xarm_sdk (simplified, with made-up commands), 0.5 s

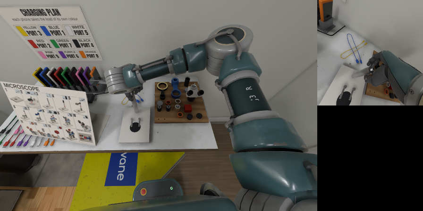R 523 78 178, 0 -1 -100, 97 -23 0, 31, tips 15 24 124, 23 70 125, 6 69 125, -10 40 66, -21 39 60. Base. Head -6 55. Camera 120 -14 641, 58 -6 -81, -10 -99 0
arm.set_servo_cartesian([523.4, 78.1, 178.2, 179.9, 0.5, 76.9])
arm.set_gripper_position(270)
arm.move_thumb(15.0, 24.0, 124.2)
arm.move_index(23.4, 69.7, 125.2)
arm.move_middle(6.3, 69.5, 125.5)
arm.move_ring(-9.6, 40.2, 66.1)
arm.move_little(-21.4, 39.1, 59.6)
base.move(0.0, 0.0, 0.0)
head.move(-5.9, 54.6)

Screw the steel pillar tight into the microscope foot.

arm.set_servo_cartesian([523.3, 80.3, 178.5, 180.0, 0.1, 132.7])
arm.set_gripper_position(272)
arm.move_thumb(14.7, 23.7, 124.2)
arm.move_index(23.5, 69.8, 125.1)
arm.move_middle(6.3, 69.6, 125.4)
arm.move_ring(-9.6, 40.3, 66.2)
arm.move_little(-21.2, 39.1, 59.7)
base.move(0.2, 0.2, 0.0)
